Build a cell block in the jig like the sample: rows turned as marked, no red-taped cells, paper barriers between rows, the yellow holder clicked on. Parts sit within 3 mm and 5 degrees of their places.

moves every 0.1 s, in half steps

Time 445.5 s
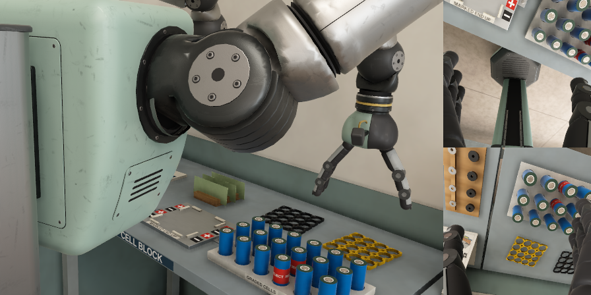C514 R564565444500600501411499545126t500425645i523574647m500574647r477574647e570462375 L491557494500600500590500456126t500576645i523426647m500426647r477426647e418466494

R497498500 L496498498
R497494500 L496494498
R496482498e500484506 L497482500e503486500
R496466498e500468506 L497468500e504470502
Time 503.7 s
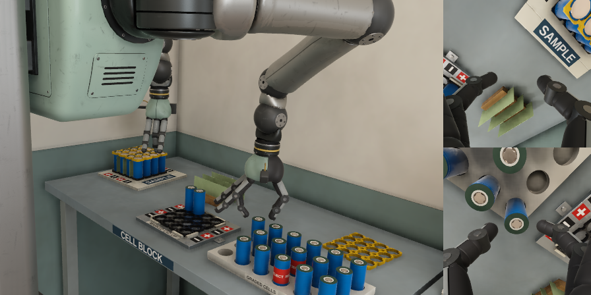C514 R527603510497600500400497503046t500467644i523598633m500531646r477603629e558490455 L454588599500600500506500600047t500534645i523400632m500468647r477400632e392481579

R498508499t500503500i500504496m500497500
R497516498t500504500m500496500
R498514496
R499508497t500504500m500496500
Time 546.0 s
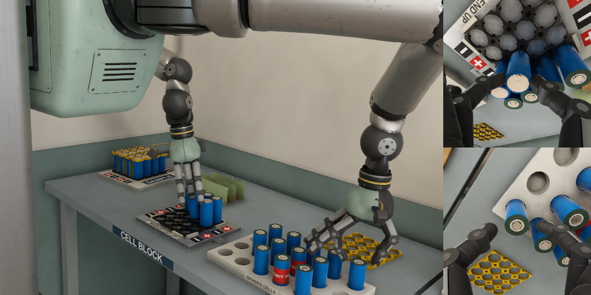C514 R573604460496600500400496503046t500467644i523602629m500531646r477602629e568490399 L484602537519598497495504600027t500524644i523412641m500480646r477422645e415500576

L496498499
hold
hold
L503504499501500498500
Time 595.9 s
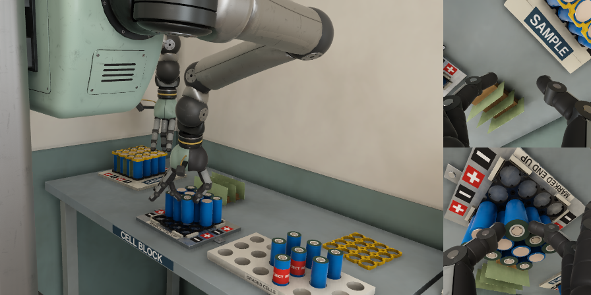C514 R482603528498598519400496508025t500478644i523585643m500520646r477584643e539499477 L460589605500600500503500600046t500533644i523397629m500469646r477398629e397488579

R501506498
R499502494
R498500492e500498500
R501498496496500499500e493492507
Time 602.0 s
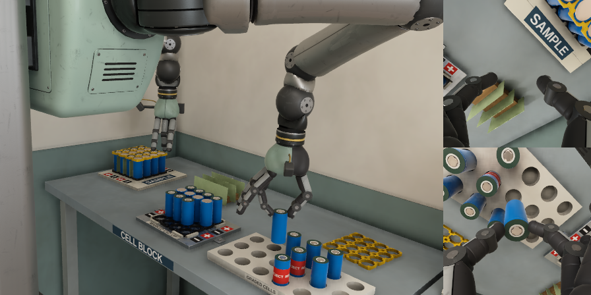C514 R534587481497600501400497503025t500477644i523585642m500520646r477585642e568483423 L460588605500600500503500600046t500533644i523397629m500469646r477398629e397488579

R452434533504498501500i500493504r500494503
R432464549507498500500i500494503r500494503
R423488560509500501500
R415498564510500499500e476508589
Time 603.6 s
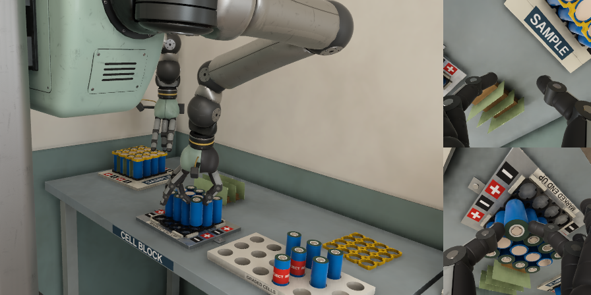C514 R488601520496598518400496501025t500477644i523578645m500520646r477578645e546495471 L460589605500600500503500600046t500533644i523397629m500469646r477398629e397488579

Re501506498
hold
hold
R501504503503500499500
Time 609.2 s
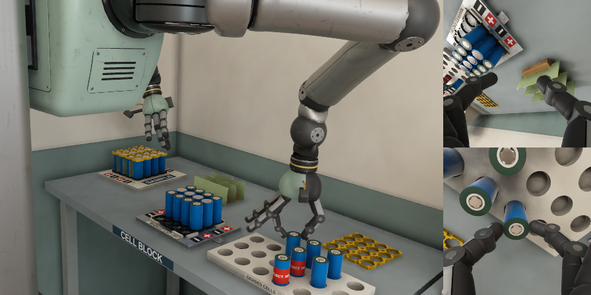C514 R545606490496600500400496503028t500475645i523600632m500521646r477603629e567491432 L461583583532588464510535593046t500533644i523397629m500469646r477398629e376493577

R499498497t500523491i500497503m500467484r500494505 L501490469479500481500
R499492497t500526489i500494505m500465482r500494505 L501492469479500481500
R499468497t500526489i500494504m500465482r500494505 L499492468481500481500
R499440497i500494504r500494505 L499492468481500481500
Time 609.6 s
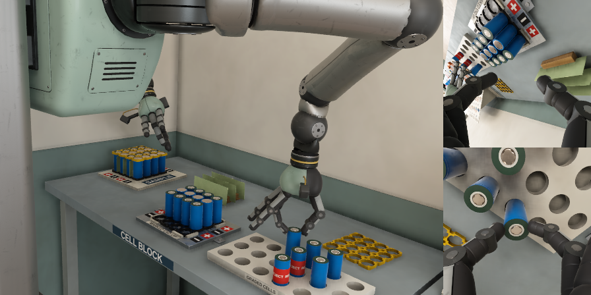C514 R545602490496600500400496503025t500477644i523593637m500520645r477596635e567490431 L462581577544576451516547587046t500533644i523397629m500469646r477398629e370496575

R498414499i500496503r500493505 L499492468480500482500
R493402503i500493504r500493505e500444488 L499492468480500482500
R474410514502500504500e495450504 L501492469480500482500
R453428524506500506500i500497502r500496503 L501494469480500482500
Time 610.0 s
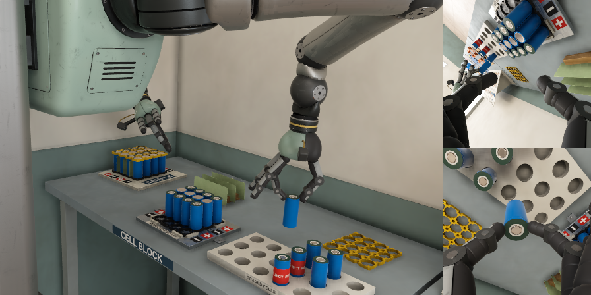C514 R541583492495600502400495503025t500477644i523585642m500520645r477589640e567479428 L462579570553561441523557579046t500533644i523397629m500469646r477398629e366499573

R444456528515500514500i500496502r500498501 L501494469479498481500
R445478526524500522500 L500494467479498481500
R451490521526500526500i500498501r500501499 L501490465481500481500
R457492518529500526500i500498501 L502490463481500481500
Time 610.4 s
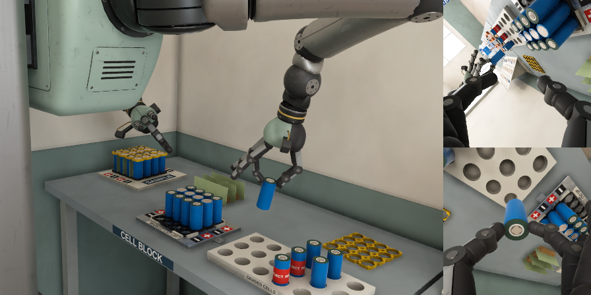C514 R529578499479596518402479501025t500477644i523583643m500520645r477584643e568480422 L462577563560544433531564570046t500533644i523397629m500469646r477398629e363503571

R460492517529500526500 L501492465480500482500
R462492518529500526500 L501494465480500482500
R462494518529500526500 L501492465480500482500
R464494515528500527500 L502492463481500481500
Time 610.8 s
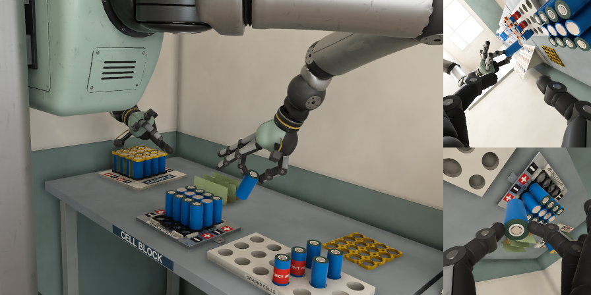C514 R520577503461584537408461494025t500477644i523582644m500520645r477584643e569488410 L463576556565525428540570560046t500533644i523397629m500469646r477398629e361508569

R465494513528500527500i500498501 L506492461481500481500
R467494514527502525500 L509494461480500482500
R466496516527502525500e496530473 L513494461482500484500
R464496515529500526500e496532481 L517496463484498485500e507534493
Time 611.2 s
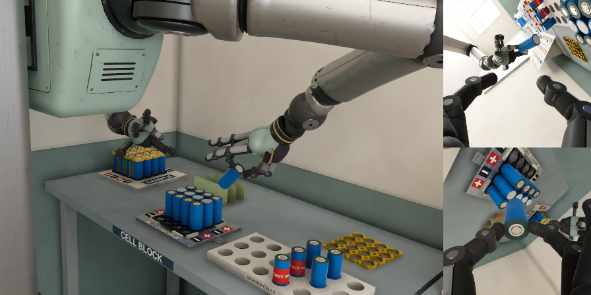C514 R513576507449569551416448486025t500477644i523580645m500520645r477584643e568495402 L465574548566508426548571551046t500533644i523397629m500469646r477398629e360515567

R464496515529500526500 L517498466486498489500e512528496
R463494517529500526500 L517498470489500491500
R464496515529500526500 L516500475494500494500
R463496517529500526500 L515498481
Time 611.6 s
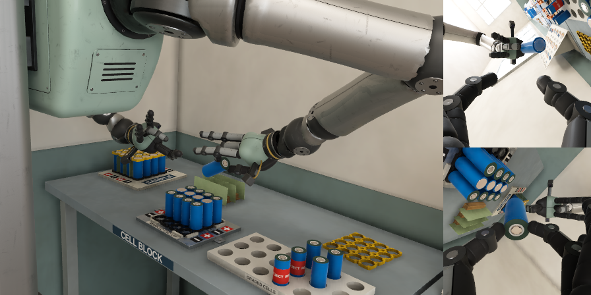C514 R505574511437546563428436474025t500477644i523580645m500520645r477584643e567504400 L469574542567497426553572545046t500533644i523397629m500469646r477398629e362520566

R461496520529502526500 L509498487
R458494520527502525500 L503498495
R456496524527500525500
R456498527527500525500
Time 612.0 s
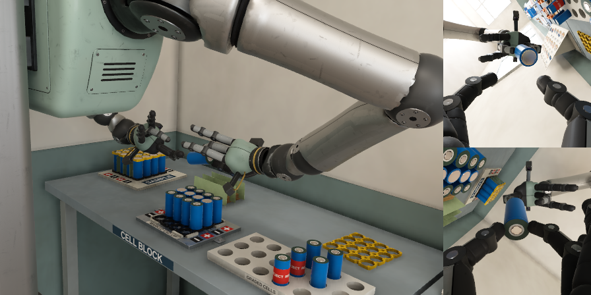C514 R495573518430515570442430458025t500477644i523580645m500520645r477584643e564515403 L470574541567497426553572545046t500533644i523397629m500469646r477398629e363520566

R458500528524500522500
R461500527520500518500
R466498526514502511500e483538537
R474498521506502506500
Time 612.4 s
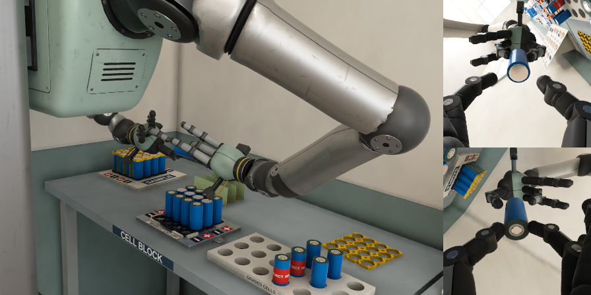C514 R487573523430499571450429450025t500477644i523580645m500520645r477584643e560527411 L470574541567497426553572545046t500533644i523397629m500469646r477398629e362520566

R485498512503500502500
R495498504502500501500
R499498497
hold
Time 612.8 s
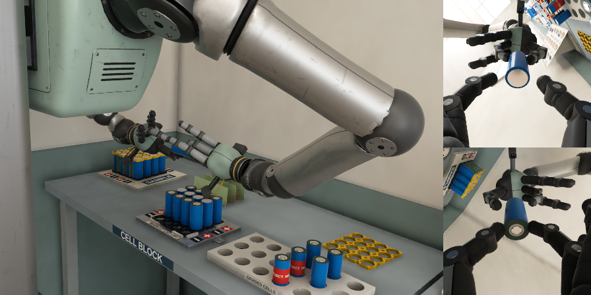C514 R486573525430497571451429449025t500477644i523580645m500520645r477584643e559529413 L470574541567497426553572545046t500533644i523397629m500469646r477398629e362520566

hold
hold
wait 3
L505498492497498498500t500497501m500503501
L510498488494498494500t500496501m500504501
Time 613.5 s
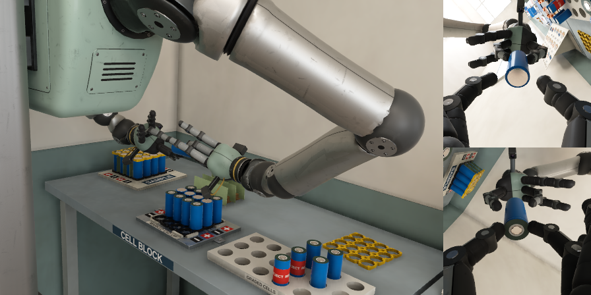C514 R486573525430498571451429449025t500477644i523580645m500520645r477584643e559528413 L471574541567496426553572545046t500533645i523397629m500469646r477398629e363521566

L509500487t500496500m500504500
L505498492t500495500m500505500
Lt500495500m500505500
Lt500495500m500505500
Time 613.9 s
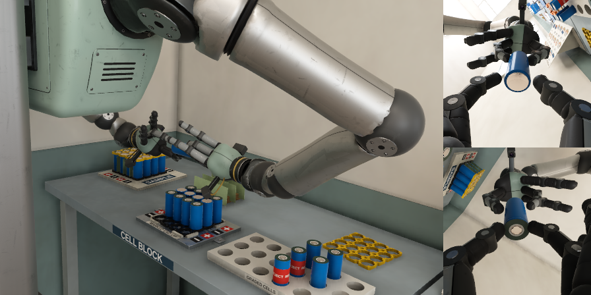C514 R486573525430498571451429449025t500477644i523580645m500520645r477584643e559528413 L472574539567494426555571544035t500528645i523397629m500475647r477398629e363523565

Lt500495500m500505500
Lt500495500m500505500
Lt500499500m500501500
Lt500490497i500503502m500515495r500503503
Lt500481492i500506505m500529486r500505504
Lt500474488i500506505m500538479r500506505
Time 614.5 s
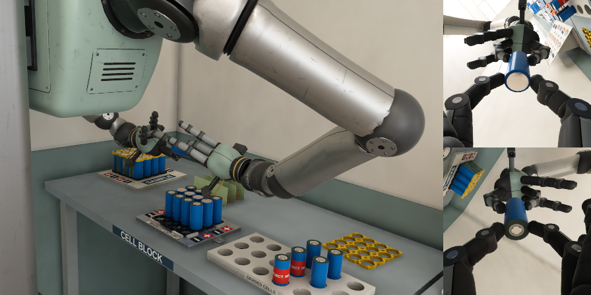C514 R486573525430498571451429449025t500477644i523580645m500520645r477584643e559529413 L472574539567494426555571544027t500524645i523399630m500479647r477399630e363523565

Li500506505m500537481r500506505
Lt500475489i500506505m500537481r500506505
Rt500519492m500473488r500503498 Lt500478491i500507505m500533484r500507505
Rt500507498m500490497r500501499 Lt500484495i500507504m500525490r500507505
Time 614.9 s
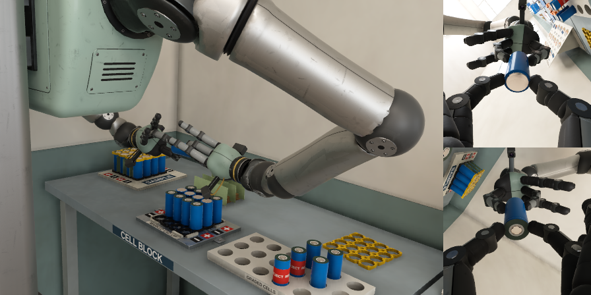C514 R486573525430498571451429449025t500477644i523580645m500520645r477584643e559529413 L472574539567494426555571544025t500522644i523407637m500479646r477407637e363523565

R503500495t500499500m500500501r500501500 Lt500489497i500507504m500518494r500507504
R505500492m500501500 Li500507504r500507504
R510498488t500499500r500502499 L501498496i500507504r500507504
R525498473498500499500m500500499 L499500490505496508500t500488496i500507504r500507504
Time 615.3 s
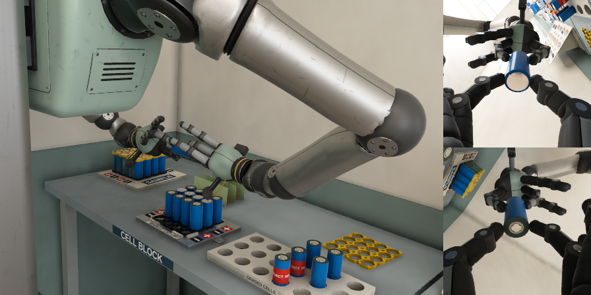C514 R487573524430497571451429449028t500475644i523580645m500521646r477584643e559528412 L473574539567494426554571544027t500523645i523416642m500479646r477415642e363523565

R540502457496500495500t500497500i500506497m500504500r500505497 L500502481510494514500i500506503r500506503
R550506444487500487500t500492500i500513492m500509500r500511492 L501502477515490521500
R555506441478500479500i500517489m500509501r500509494 L502502475519488526500
R556508443473500475500i500515489r500512491 L501500477520488527500i500502501r500502501
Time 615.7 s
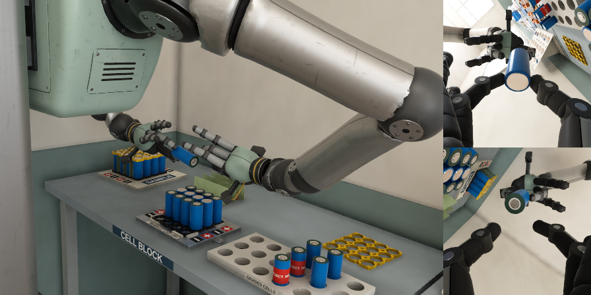C514 R498574514431511571444430456040t500470644i523591638m500528646r477591639e563518400 L473575535572512432540574555027t500523645i523421645m500479646r477421645e358517565

R550512449473498475500i500511492 L501502477520490527500
R544510457473498475500i500507495r500505496e511440472 L501502479520488527500
R543510459471500474500t500499501m500501500r500504496 L500502481521488530500
R542510461471500474500i500501499r500504497 L500500481521488530500
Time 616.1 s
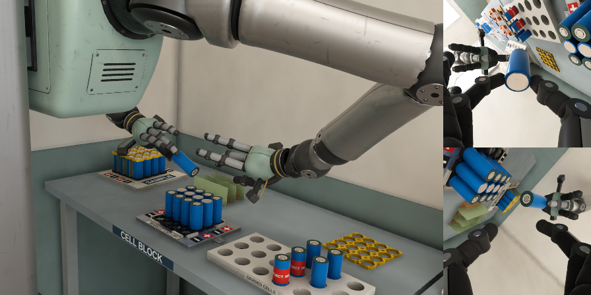C514 R508578503435539566431434471046t500467644i523602630m500531647r477599633e565505392 L474577531572538442518570569027t500523645i523423645m500479646r477422645e354511565

R539510461471498474500i500501499 L501500479520488527500
R537510462471498474500i500502498 L503500481520488527500
R536510464474500474500 L503502481519488529500
R537510462472500473500 L504502479519488529500
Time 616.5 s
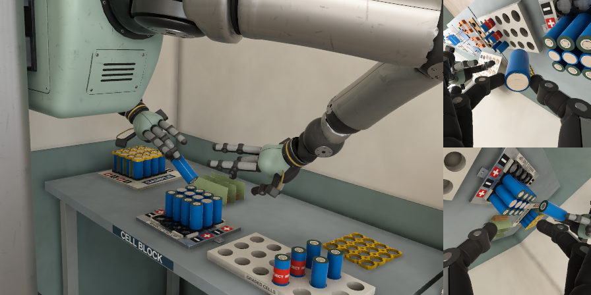C514 R518581495446563555419444483047t500467645i523601631m500531647r477602630e565497388 L474578527566561457497560580027t500523645i523423645m500479646r477422645e355509567

R536508464471498474500 L503502481519488529500
R537508465471498474500i500503497 L503502481522488529500e564504527
R537510465471500474500e507472522 L504502479522488529500t500486495m500520492
R536512464471500474500e509474530 L504502479519488529500t500488496m500518493
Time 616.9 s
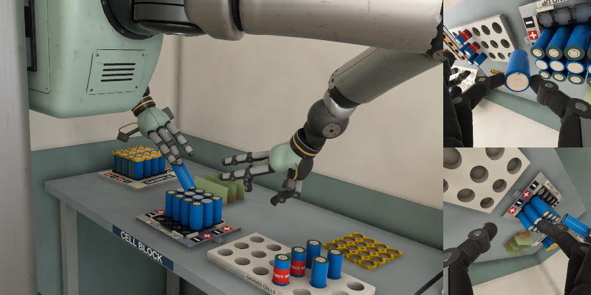C514 R526583488458581542410457492047t500467645i523601631m500531647r477602629e566492390 L475579524556578471480546586027t500523645i523423645m500479646r477422645e368510572

R537512462471500474500e510480533 L503504478519488529500t500487496m500520493
R538512460471500474500e509482534 L503508478519488529500t500484494m500524490
R541512460471500474500e508482539 L505508477519488529500t500481493m500528488e657482511
R544514457471498474500e507484540 L505510477521488530500t500479492m500531486e671456504
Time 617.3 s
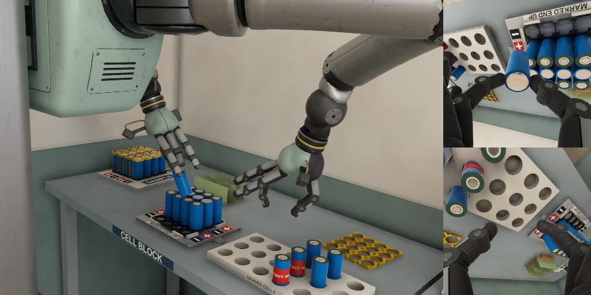C514 R536587478478595520403477501047t500467645i523601631m500531647r477602629e568488396 L476581519537593491462524589026t500523645i523423645m500479646r477422645e397509576

R548518452473498475500e507488538 L506516480522488529500t500477490m500534483e670442489
R552520446475500476500 L506530480518490524500t500474489m500537480e643450474
R554526442478500479500 L506546480513492520500t500477490m500534483e616462468
R546538451487500487500 L505560489507494512500t500483494i500502500m500526489r500502500e571482475
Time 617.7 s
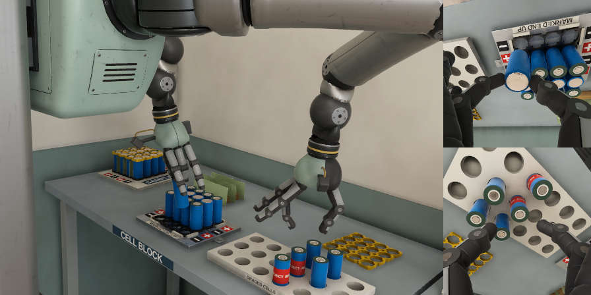C514 R549592466495600502400494503047t500467645i523601631m500531647r477602629e568486401 L477589516519598506453504588025t500522644i523423645m500479646r477422645e429499571

R535548465 L504566501t500489497i500502501m500518494r500502501e530498486
R518548480 L504558505t500487496i500501500m500520493r500501500e509512494
R504540493 L502542504i500499500r500499500e499520497
R496522499 L499520502t500488496m500518493
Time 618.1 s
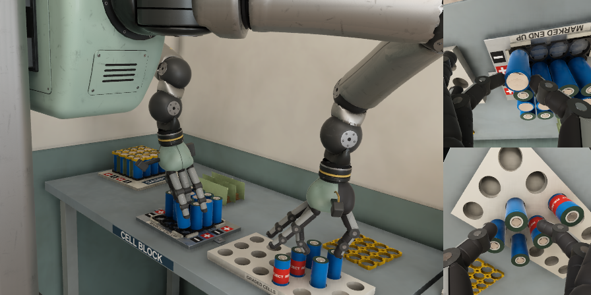C514 R554601461496600500400496503047t500467645i523601631m500531647r477602629e568490399 L479600516517598507452502588026t500523645i523424646m500479647r477424646e433501569

R496506499
L497498498
hold
hold
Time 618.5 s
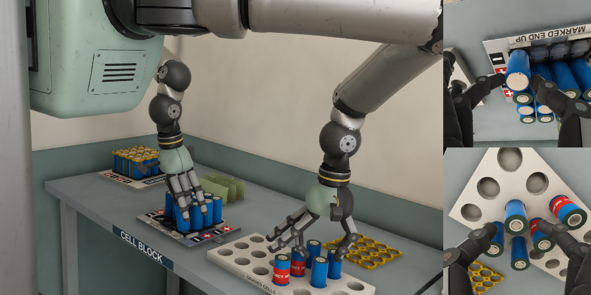C514 R554603461496600500400496503047t500467645i523601631m500531647r477602629e568491399 L479602516518598507452502588026t500523645i523423646m500479646r477423646e433501569

hold
R495496504
R495496504 L496496502
R496496502
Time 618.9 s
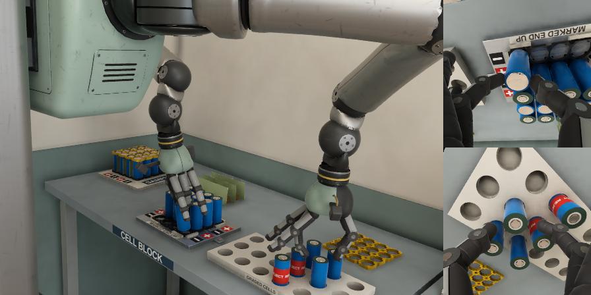C514 R554603461496600500400496503047t500467645i523601631m500531647r477602629e568491400 L479602516518598507452502588026t500523645i523423646m500479646r477423646e433501569

L496498499
hold
hold
L502502504499500497500
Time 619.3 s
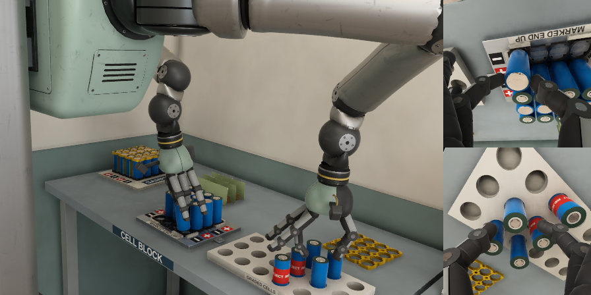C514 R554603461496600500400496503047t500467645i523601631m500531647r477602629e568491400 L479602516518598507452502588026t500523645i523423646m500479646r477423646e433501569

L505506508501500496500
L500508507
L499506502
L497502498
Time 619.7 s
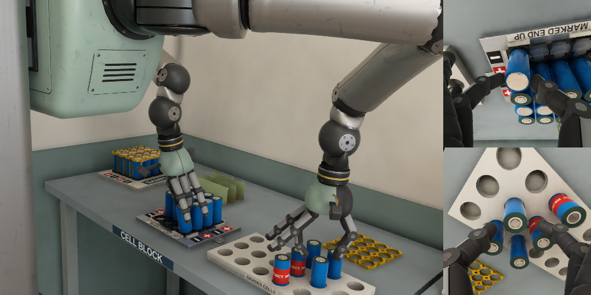C514 R554603461496600500400496503047t500467645i523601631m500531647r477602629e568491400 L480604518519598507452503588026t500523645i523423646m500479646r477423646e431503570

L493500496
L497500498498500503500
L501500503493500510500
L510502507492500516500
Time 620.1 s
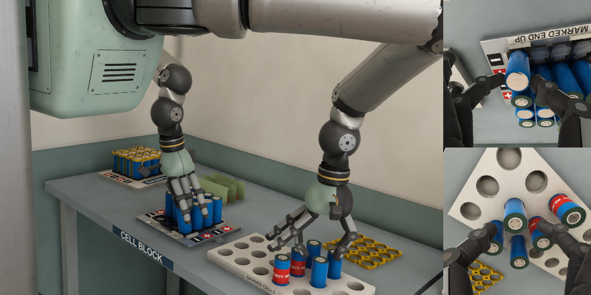C514 R554603461496600500400496503047t500467645i523601631m500531647r477602629e568491400 L480605517516599505452503587026t500523645i523423646m500479646r477423646e432503569

L515502507491500518500
L508500505494500513500
hold
hold
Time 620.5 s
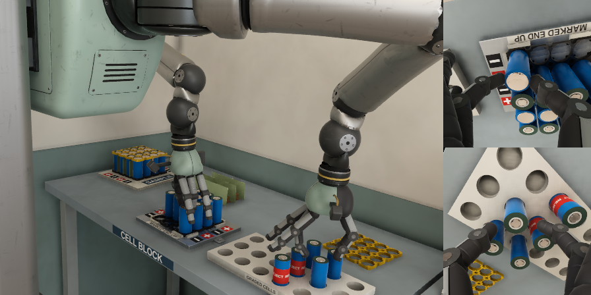C514 R554603461496600500400496503047t500467645i523601631m500531647r477602629e568491400 L482605519506600501451502587026t500523645i523423646m500479646r477423646e434502568

hold
hold
R497510501t500502500i500502498m500498500 L498498499t500491497m500514495
R500518500t500506500m500495500 L499498497t500497499m500505499
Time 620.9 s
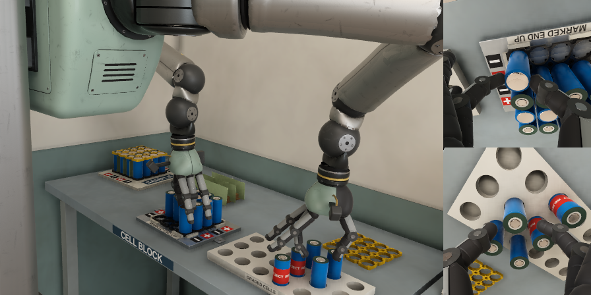C514 R554604461496600500400496503046t500467645i523600631m500531647r477602629e568491400 L482605518507600501451503587027t500523645i523423646m500479647r477423646e434502568

R500514500m500495500 L499498497t500501500m500499500
R497508501t500506500m500495500 L499496497
Rt500506500m500495500 L497492498t500501500
Rt500506500m500495500 L496484499t500501500m500500499
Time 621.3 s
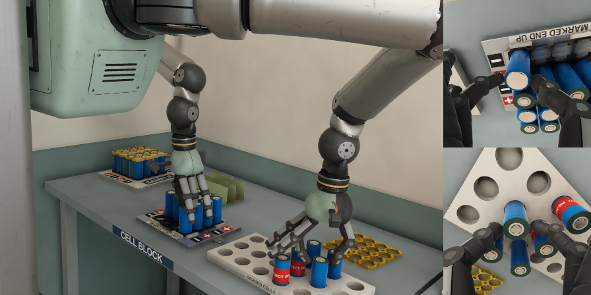C514 R554607461496600500400496503034t500473645i523600632m500525647r477602629e568492401 L482605518507600501451502587030t500525645i523423646m500477647r477423646e435502568

Rt500506500m500495500 L496468502t500503500m500498500
Rt500503500m500495500 L496456502498500499500t500507500i500491496m500493500r500492496
Rt500506498i500502498m500492497 L491456506492504490500t500508500i500486492m500492500r500486492
Rt500515494i500499500m500477491r500495504 L488460511487508480500t500506500i500485491r500484491e423476534
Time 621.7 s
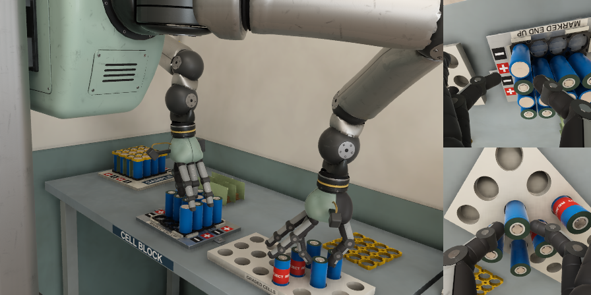C514 R554607461496600500400496503028t500476646i523600632m500522647r477602629e568492401 L482597519510600498453506588040t500530645i523416643m500472647r477417643e430497571

Rt500525489i500497503m500465482r500494505 L485466516485508476500i500487492r500487491e398486539
Rt500526488i500495504m500463480r500494505 L484470521483508475500i500488491r500488491
R497496501t500526488i500495504m500462480r500494505 L484478521483508475500i500491493m500499500r500491493
R498490499i500495504r500494505 L484482521483508475500i500494495
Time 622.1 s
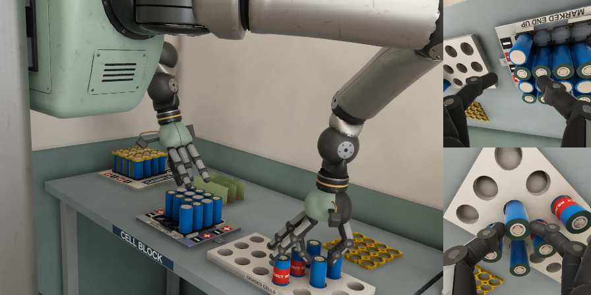C514 R554607462496600500400496503025t500478644i523595636m500521646r477597634e568492401 L480591522525596487460523589046t500533645i523403634m500469646r477402633e406496578

R498468499i500495503r500493505 L484484521483510475500i500496497r500497497
R498442499t500523491i500496502m500465483r500493504 L484486521483510475500
R497418501t500517494i500496502m500473489r500495503 L482486520485508476500r500499499
R492404505t500513496i500493504m500479493r500494504e498456484 L482488520486508474500r500496496
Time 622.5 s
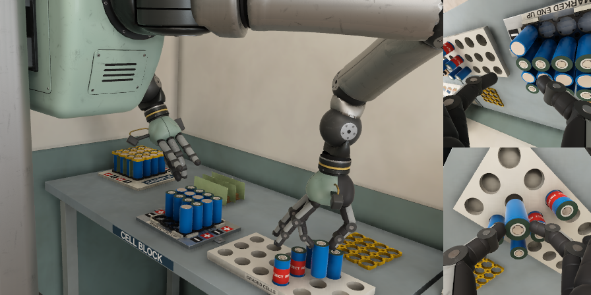C514 R554595462496600500400496503026t500478645i523588640m500521646r477588640e568488397 L477587527543586471473542587047t500533645i523397629m500469646r477401632e382499577

R477410521t500516494i500493504m500475490r500493504 L484490521484508473500r500496496
R455428540500500500500t500518493i500494503m500471488r500496502 L484490521483508475500
R440456556506500506500t500521492i500496502m500468485r500499500 L486490522483508475500r500498498
R434478562513500513500t500524490i500497501m500465482r500499500 L486490522483510475500
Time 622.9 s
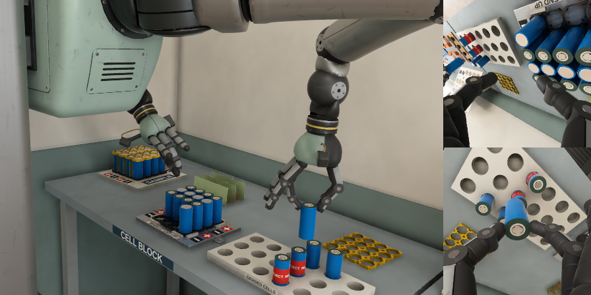C514 R545580469495600502400495503026t500478645i523581644m500521646r477582643e568481402 L474584531556572458488557582047t500533645i523398629m500469646r477401632e366500573

R438488555519500519500t500526488i500497501m500462479r500498501 L485490519483510475500
R446490546524500522500r500497501e501510484 L487490516483508475500
R453492539527500525500i500498501m500462480r500497501e497516472 L487490516485508476500
R455492535529500526500r500497501e498518463 L486490517486508474500
